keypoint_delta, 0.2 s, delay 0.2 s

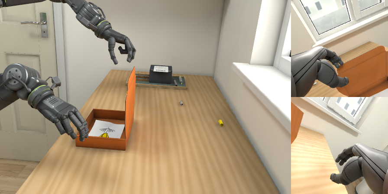R -153 334 600, 41 91 -3, 72 -34 -61, 30, tips 13 18 104, 20 60 105, 5 61 105, -8 34 56, -18 33 50. L -68 204 895, 20 90 -39, -97 24 7, 32, tips 12 -17 105, 20 -61 105, 5 -62 105, -8 -34 55, -18 -33 50. Base. Camera 443, 2 35 94, 100 -5 0

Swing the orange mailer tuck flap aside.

R485508583470499541490507572t500500500m500500500r500499499l500499500 L539511533497474454488475454t500499500i500501500m500501500r500500501l500500501 B500500500
